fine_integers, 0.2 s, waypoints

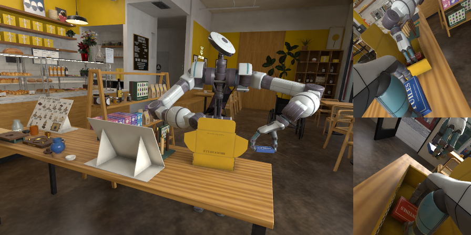R 652 26 35, 0 0 -100, 10 100 0, 50, tips 22 21 153, 30 91 154, 6 92 154. L 660 296 135, 0 -1 -100, -12 99 -1, 95, tips 22 2 154, 30 -113 155, 6 -114 154. Base. Camera 1881 58 530, -95 -22 -21, -23 97 4
65173,2582,3504,1496,31347,37,5005,2150,2102,15278,2954,9137,15445,608,9157,15422,65979,29616,13498,-1952,31348,-120,9503,2181,202,15365,2992,-11310,15478,580,-11372,15441,0,0,0

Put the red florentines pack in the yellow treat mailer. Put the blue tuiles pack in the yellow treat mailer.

65109,2652,2839,1595,31291,68,3546,2242,2975,15205,2946,8500,15347,616,8780,15349,65990,29633,13542,-1952,31346,-125,8091,2138,-610,15482,2973,-10705,15572,577,-11086,15435,8,-41,0
